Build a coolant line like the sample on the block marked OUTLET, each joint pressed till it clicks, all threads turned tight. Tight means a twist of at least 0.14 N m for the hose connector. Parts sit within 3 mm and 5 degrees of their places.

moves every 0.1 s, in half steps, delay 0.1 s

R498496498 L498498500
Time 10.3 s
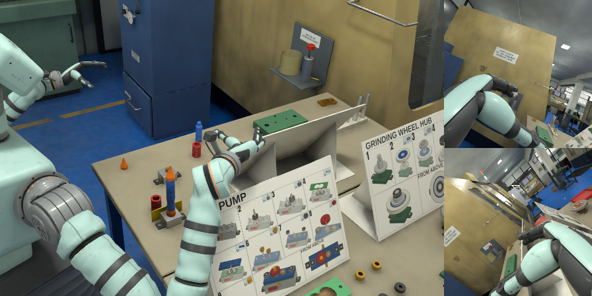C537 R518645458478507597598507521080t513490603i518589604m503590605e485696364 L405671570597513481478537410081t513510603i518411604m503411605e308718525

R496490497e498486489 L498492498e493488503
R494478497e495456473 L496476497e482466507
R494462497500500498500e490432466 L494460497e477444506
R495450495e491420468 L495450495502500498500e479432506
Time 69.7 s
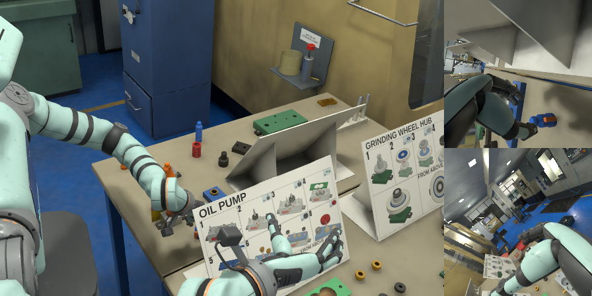C537 R538620359522507597597507477080t513490603i518589604m503590605e459653278 L499717453494592539401500483042t513488604i520433605m506434605e434679493

hold
L495514507
L493530515498498500500
L495540519
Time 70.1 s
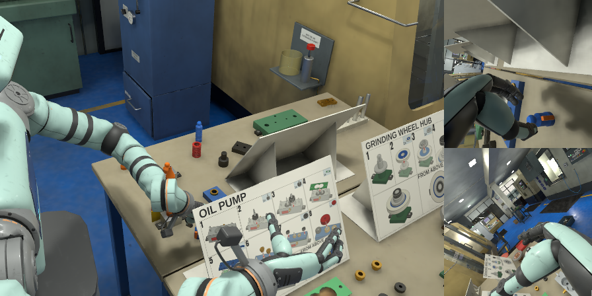C537 R538620359522507597597507477080t513490603i518589604m503590605e459653278 L498721454493592538402500483042t513488604i520433605m506434605e433680494

L494544521
L493536517
L494524513
L497510508
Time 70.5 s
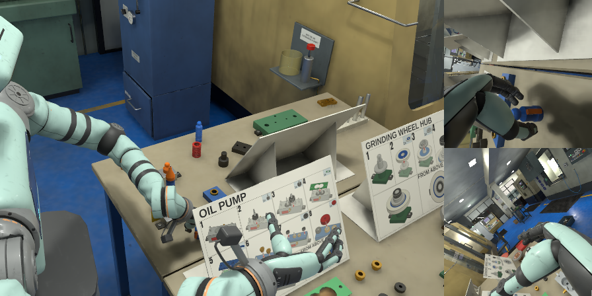C537 R538620359522507597597507477080t513490603i518589604m503590605e459653278 L497729458493592538402500482042t513488604i520433605m506434605e430681495

hold
hold
Lt500497500i500503500m500503500
Lt500495500i500505500m500505500
hold
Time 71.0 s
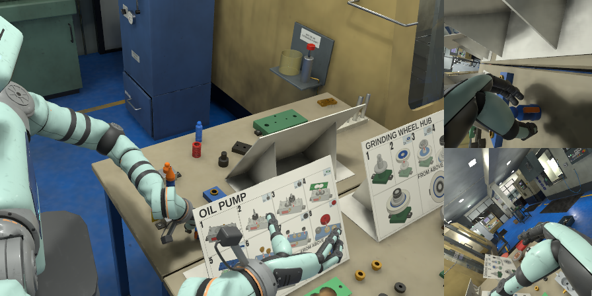C537 R538620359522507597597507477080t513490603i518589604m503590605e459653278 L497729458493592538402500483040t513487604i520434605m506435605e430681496

Lt500496500i500505500m500505500
Lt500496500i500505500m500505500
Lt500496500i500505500m500505500
Lt500496500i500505500m500505500
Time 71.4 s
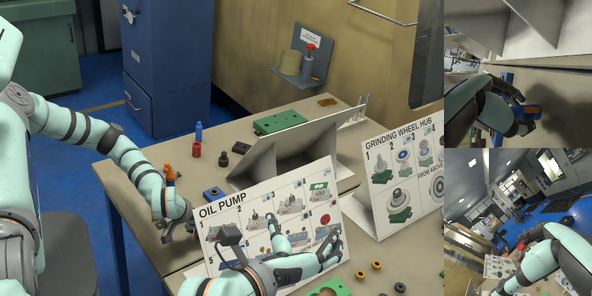C537 R538620359522507597597507477080t513490603i518589604m503590605e459653278 L497729458493592538402500483027t513481605i520441605m505442605e430681496

Lt500496500i500505500m500505500
Lt500496500i500505500m500505500
Lt500495500i500505500m500505500
Li500505500m500505500
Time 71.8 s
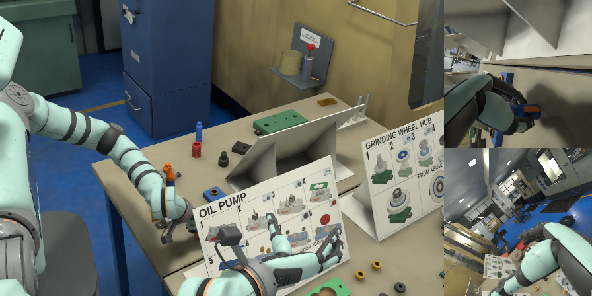C537 R538620359522507597597507477080t513490603i518589604m503590605e459653278 L497729458493592538402500483019t513478605i520446605m505447605e430681496

Lt500497499i500502499m500501499
Lt501489497i499505498m500504498
Lt501481493i499508497m499507496
L498494502t502479493i499509497m499509496
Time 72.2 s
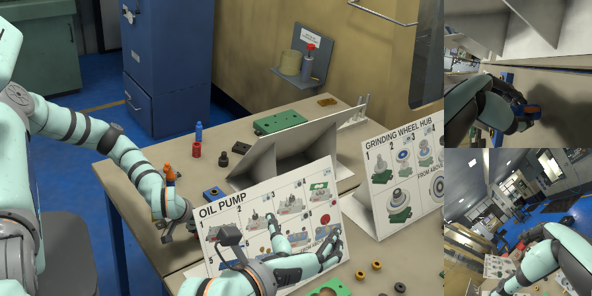C537 R538620359522507597597507477080t513490603i518589604m503590605e459653278 L497729458493592538402500483016t513476604i520448605m506448605e430681496

L498470502i499510497m499510496e507488505
L497442506e508480512
L495416519e504474521
L492396531m500509496e503468529
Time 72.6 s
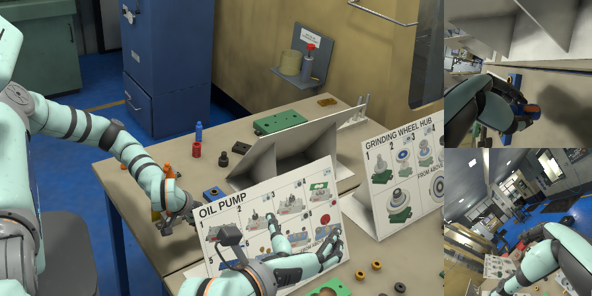C537 R538620359522507597597507477080t513490603i518589604m503590605e459653278 L497721459494592538402500483015t513475604i521448605m505449605e431679497

L492388535500500502500e503462531
L491386537e505456529
L491384539e507450530
L489388541502502500500
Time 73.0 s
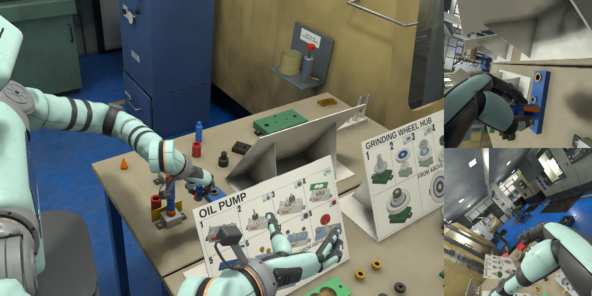C537 R538620359522507597597507477080t513490603i518589604m503590605e459653278 L496694468493592538401500483015t513476604i521448605m505449605e431668506

L483402550500518500500
L475422559500538502500
L467456559500552502500
L464486556500560500500e406516546
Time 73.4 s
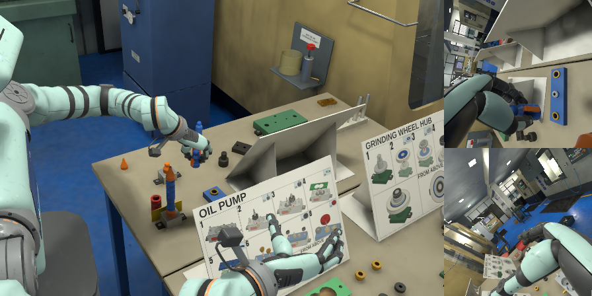C537 R538620359522506597597507477080t513490603i518589604m503590605e459653278 L492678478501592538400499503015t513476604i521448605m505449605e426661514

L466506553500562500500e400526537
L469518549500562500500e402522527
L470524545500562498500e407518520
L470528545500564498500e419514512
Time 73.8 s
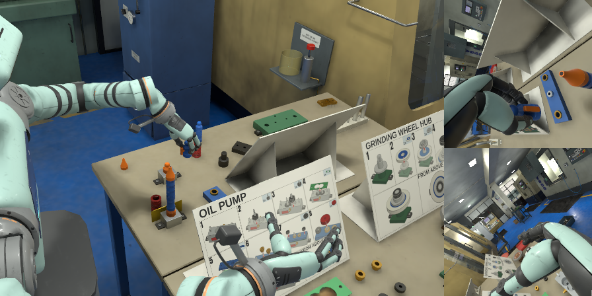C537 R538620359522507597597507477080t513490603i518589604m503590605e459653278 L485681490520592532416500554015t513476604i521448605m505449605e399666524

L470530545502564500500e432510508
L469528547502562500500e449506503
L469530547500562500500i498510496e465508500
L471530548500564500500e482506499
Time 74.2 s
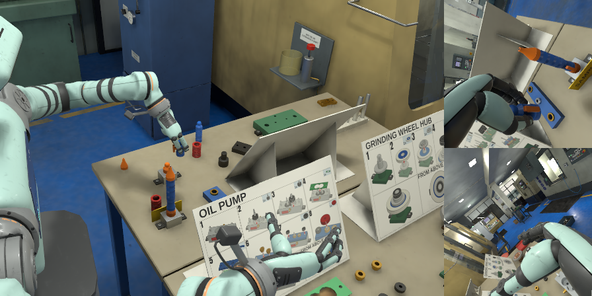C537 R538620359522507597597507477080t513490603i518589604m503590605e459653278 L479688499533592519450500587015t513476604i521448605m505449605e387668525

L471530548502564500500e496504499
L471532548502564500500
L473534548502564500500
L473532548502564500500
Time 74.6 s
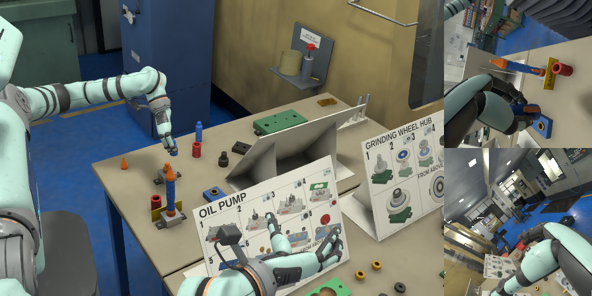C537 R538620360522507597597507477080t513490603i518589604m503590605e459653278 L474695508539592503490500600015t513476604i521448605m505449605e386668525

L473534548502562502500
L475536546502560502500
L482536535504546501500
L488534522504530501500
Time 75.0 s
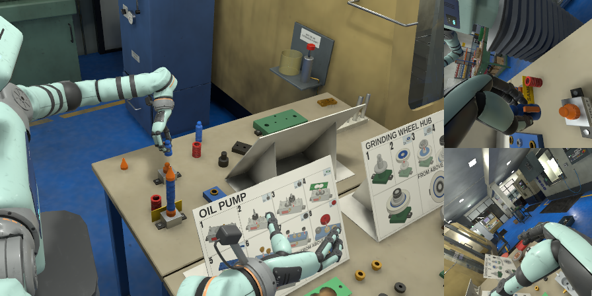C537 R538620360522507597597507477080t513490603i518589604m503590605e459653278 L469703518537592485534501594015t513476604i521448605m505449605e393666525

L492520511504516503500
L496504501
hold
hold
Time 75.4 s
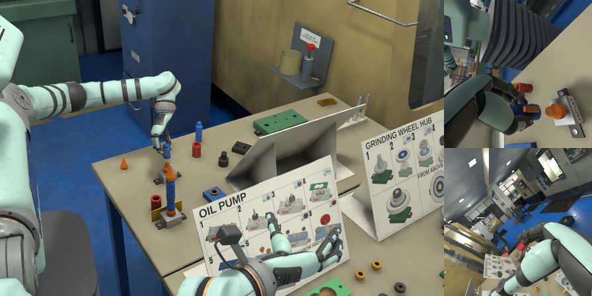C537 R538620360522507597597507477080t513490603i518589604m503590605e459653278 L467707520535592483543500590015t513476604i521448605m505449605e397666525

L500518500501498504500t503477492i497512496m499510496
L502536500503498509500t504475490i497513495m499511495
L500534498t504474490
L498524498502498502500i498514495
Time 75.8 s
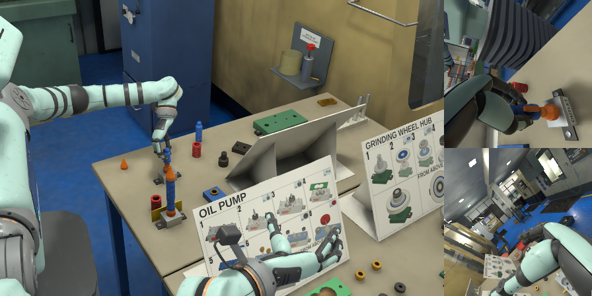C537 R538620360522507597597507477080t513490603i518589604m503590605e459653278 L468712520531594484543501590014t514475604i519448605m505449605e399668524

L498518500
L498514500
L498516498
L500520498
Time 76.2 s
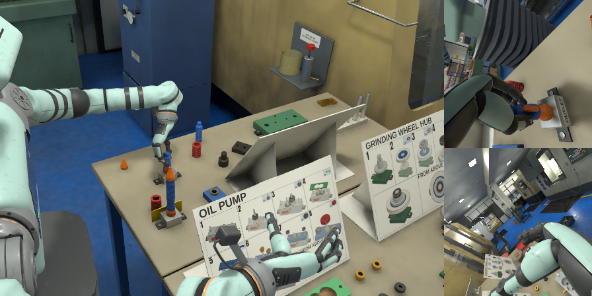C537 R538620359522506597597507477080t513490603i518589604m503590605e459653278 L468715520531594485542500591014t513475604i520448605m505449605e399670522

L502524498
L502526500t503474489i498512495
L500520500
L500520498
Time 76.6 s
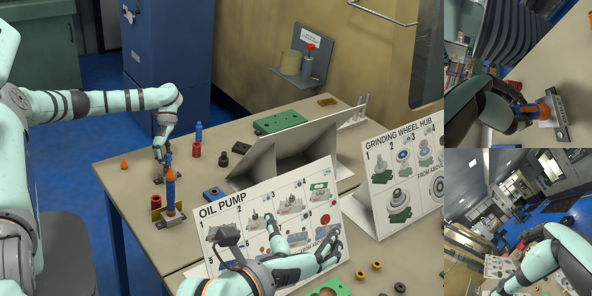C537 R537620359522506597597507477080t513490603i518589604m503590605e459653278 L468717520532594485542500591014t512476604i519449604m504450604e400671522

hold
hold
L500506502
L498494502
L498494502
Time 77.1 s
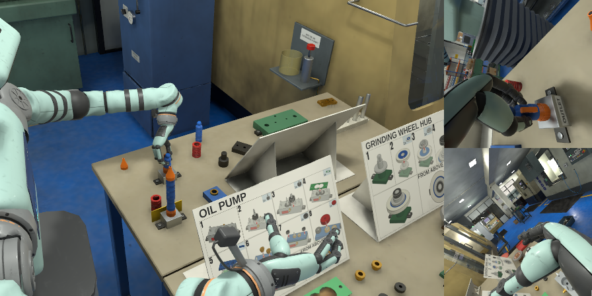C537 R538620359522506597597507477080t513490603i518589604m503590605e459653278 L468716520531594485542500591014t512476604i519449604m504449605e400670522

hold
Lt503475490i498513495m500512494
hold
hold
